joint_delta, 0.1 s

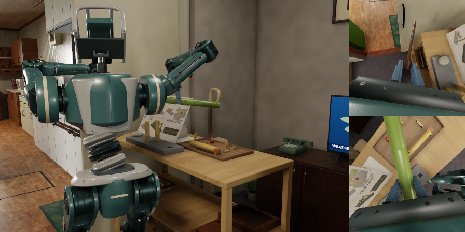R joints 20 130 -18 119 -61 86 -57, 274 -457 265, -10 -14 -98, -93 36 4, 32. L joints 112 9 -96 90 -98 80 -109, 519 -42 264, 52 -5 -85, -18 -98 -5, 20. Torso joints 354. Base. Camera -1180 229 433, 90 -41 -15, -41 -91 -1

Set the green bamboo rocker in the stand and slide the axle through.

R495485577500528528392468 L478466533464532457362480 B500500500
